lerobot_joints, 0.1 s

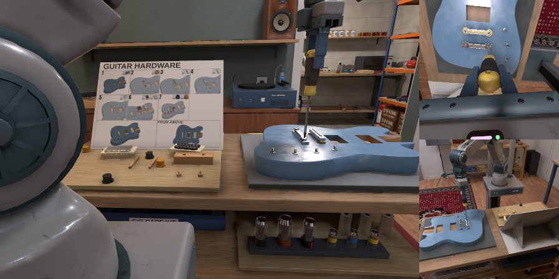R joints 37 36 -4 69 3 76 39, 526 -354 1117, 0 0 -100, -99 -17 0, 31. Torso joints 547. Camera -96 -152 1134, 95 7 -31, 7 -100 -2
{"j1.pos": 37.1, "j2.pos": 35.7, "j3.pos": -3.5, "j4.pos": 69.2, "j5.pos": 2.9, "j6.pos": 75.7, "j7.pos": 39.5, "grip.pos": 28, "t1.pos": 546.6}

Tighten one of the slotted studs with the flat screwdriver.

{"j1.pos": 34.4, "j2.pos": 35.6, "j3.pos": -8.1, "j4.pos": 69.7, "j5.pos": 5.3, "j6.pos": 76.0, "j7.pos": 65.7, "grip.pos": 20, "t1.pos": 546.4}
